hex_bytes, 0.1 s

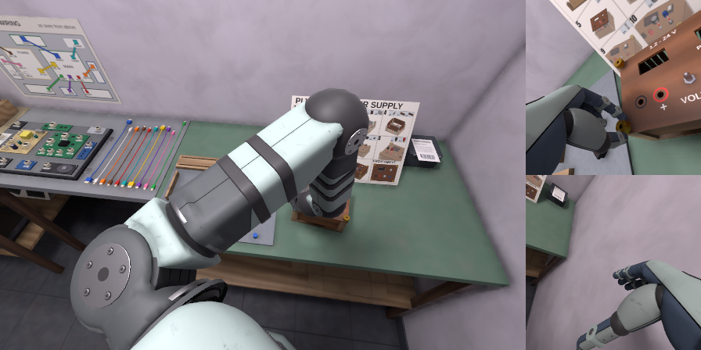R 520 214 -184, 0 100 0, 69 0 73, 81, tips 13 -10 103, 18 89 104, 3 90 105, -11 90 102. L 101 670 405, -1 100 0, 24 1 -97, 2, tips 7 -28 104, 21 -48 106, 6 -37 59, -8 -35 52. Base. Head 43 52. Camera 763, 0 79 62, 100 0 0

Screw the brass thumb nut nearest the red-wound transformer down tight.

800800800800800800000800800800800800800800800800800800800800800800800800800FFF7D184F8148317AF81C800800800800800800800800800800800
